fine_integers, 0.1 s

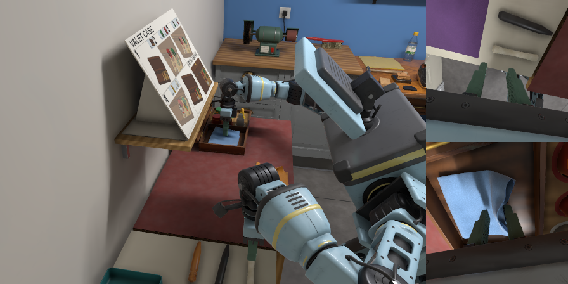R 575 -441 41, 0 13 -99, 0 -99 -13, 26. L 416 321 152, -1 1 -100, 1 -100 -1, 34. Base. Camera 430 918 818, 13 -84 -52, -99 -16 2
57475,-44103,4060,-30083,20,-26,2622,41598,32077,15196,-31297,-100,176,3388,0,0,0

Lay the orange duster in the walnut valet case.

57527,-45305,5097,-30051,1329,16,2622,41598,32076,15198,-31297,-100,175,3388,-22,-6,0
